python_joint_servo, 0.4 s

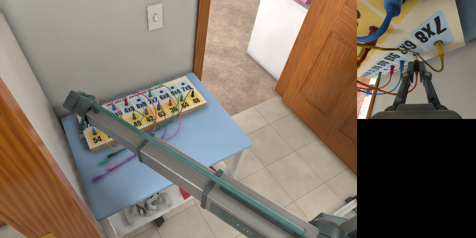R joints 24 88 229 230 -33 -74 71, 888 -508 82, 0 -57 -82, 100 1 0, 11. Torso joints 574. Base. Camera 378 222 1030, 11 -62 -78, -98 -20 2
arm.servo_j([0.424, 1.532, 0.229, 0.230, -0.572, -1.300, 1.231])
arm.gripper.move(0.011)
torso.move(0.574)
base.move(0.000, 0.000, 0.000)

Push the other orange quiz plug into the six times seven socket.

arm.servo_j([0.424, 1.514, 0.230, 0.231, -0.574, -1.285, 1.241])
arm.gripper.move(0.000)
